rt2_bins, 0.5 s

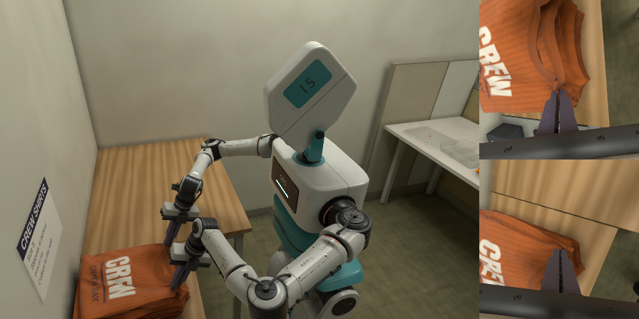R 525 -142 869, 39 5 -92, -91 -12 -39, 2. L 520 60 875, 40 -5 -91, -92 0 -40, 4. Base. Camera 532 766 1771, -25 -82 -52, -96 28 2

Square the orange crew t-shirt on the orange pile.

0 124 128 128 130 101 112 247 121 128 127 128 93 128 254 128 128 128
